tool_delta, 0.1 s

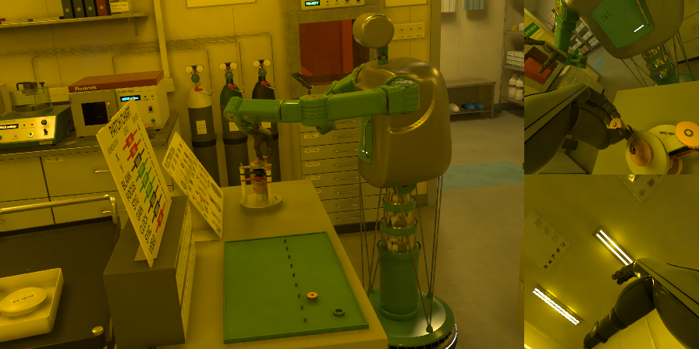R 89 354 2178, -93 -36 -6, 36 -93 2, 96, tips 15 -12 123, 21 106 124, 4 106 125. L -36 534 1833, 0 100 2, -65 2 -76, 15, tips 18 -31 124, 24 -62 125, 7 -62 125. Base. Camera 702, -2 31 95, 100 8 0

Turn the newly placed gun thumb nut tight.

R500500500t500500500i500500500m500500500 L500499499499502496485t496485495i499506498m500507497 B500500500
